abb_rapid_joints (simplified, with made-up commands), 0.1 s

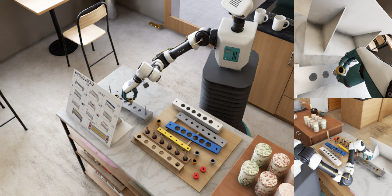R joints 20 50 111 20 -101 59, 466 -506 912, 1 -1 -100, 60 -80 1, 22, tips 14 27 124, 24 65 125, 6 64 125, -10 42 56, -22 42 51. Torso joints 264. Base. Camera 1489 112 2160, -62 -31 -73, -39 92 -6
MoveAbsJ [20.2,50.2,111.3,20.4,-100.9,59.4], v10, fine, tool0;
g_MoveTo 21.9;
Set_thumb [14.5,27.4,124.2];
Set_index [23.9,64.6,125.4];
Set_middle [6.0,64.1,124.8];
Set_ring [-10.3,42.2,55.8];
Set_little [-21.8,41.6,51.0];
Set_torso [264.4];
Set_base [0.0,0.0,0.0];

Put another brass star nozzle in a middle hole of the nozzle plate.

MoveAbsJ [17.3,52.3,110.1,21.4,-98.0,62.1], v150, fine, tool0;
g_MoveTo 7.4;
Set_thumb [15.8,39.4,121.4];
Set_index [22.7,57.1,123.4];
Set_middle [5.5,59.4,123.2];
Set_ring [-10.6,42.5,55.5];
Set_little [-21.4,41.5,51.0];
Set_base [-0.1,0.1,0.0];
